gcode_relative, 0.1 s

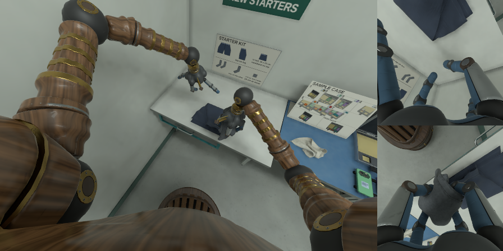R 572 -152 999, 0 0 -100, 98 -18 0, 40, tips 0 -30 178, 30 1 178, 0 30 178, -29 0 179. L 834 77 1076, 33 -12 -94, -89 30 -35, 30, tips 0 24 179, 146 0 157, 0 -25 179, -146 0 158. Base. Head 10 58. Camera 106 12 1734, 52 9 -85, 17 -98 0

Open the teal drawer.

T1 G91 G1 X0.0 Y0.0 Z0.0 A0.0 B0.0 C0.0 S40.2
T2 G91 G1 X-0.5 Y0.2 Z-4.8 A-0.1 B-0.4 C-0.3 S30.0
